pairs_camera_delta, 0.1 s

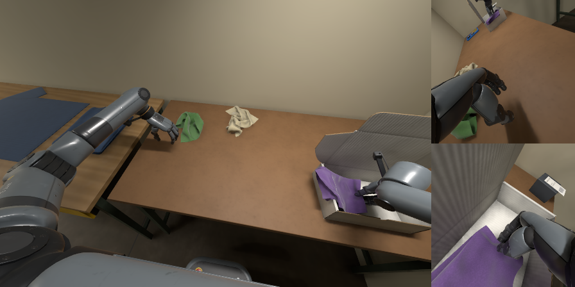R 558 194 597, -24 47 85, 96 25 13, 0, tips 16 38 124, 24 52 125, 6 53 124, -13 48 121. L -238 -18 742, -9 66 75, -99 -11 -2, 50, tips 17 -14 123, 27 -80 125, 6 -80 124, -16 -80 121. Base. Head 9 49. Camera 625, 0 -66 -75

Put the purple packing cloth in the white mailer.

R: position x=+23 y=+5 z=+1 rotation rx=-1.5 ry=+4.7 rz=-2.2 thumb thumb_x=+3 thumb_y=+17 thumb_z=-6 index index_x=-1 index_y=-10 index_z=-4 middle middle_x=+0 middle_y=-4 middle_z=-2 ring ring_x=+0 ring_y=+1 ring_z=+0 | L: position x=+0 y=+0 z=+0 grip=-1 thumb thumb_x=+0 thumb_y=+0 thumb_z=+0 index index_x=+0 index_y=+1 index_z=+0 middle middle_x=+0 middle_y=-1 middle_z=+0 ring ring_x=+0 ring_y=+0 ring_z=+0 | base forward=+0 left=+0 turn_left=+0.0
